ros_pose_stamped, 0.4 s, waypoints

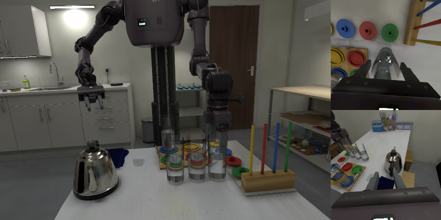R 398 -189 239, 65 54 -53, 64 -77 0, 40. L 479 308 131, 0 0 -100, 95 30 0, 84. Base. Camera 1125 280 395, -95 -22 -22, -21 98 -4
right_pose: {position: {x: 0.3976, y: -0.1887, z: 0.2393}, orientation: {x: -0.823, y: -0.296, z: -0.456, w: 0.165}}
right_gripper: {position: 0.0399}
left_pose: {position: {x: 0.4794, y: 0.3082, z: 0.1305}, orientation: {x: 0.592, y: 0.806, z: 0.001, w: 0.000}}
left_gripper: {position: 0.0838}
base: {forward: 0.0000, left: 0.0000, turn_left: 0.000}

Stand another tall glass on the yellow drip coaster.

right_pose: {position: {x: 0.3972, y: -0.1887, z: 0.2394}, orientation: {x: -0.823, y: -0.296, z: -0.456, w: 0.165}}
left_pose: {position: {x: 0.4792, y: 0.3085, z: 0.1290}, orientation: {x: 0.592, y: 0.806, z: 0.001, w: 0.000}}
left_gripper: {position: 0.0565}
base: {forward: -0.0001, left: 0.0001, turn_left: 0.000}
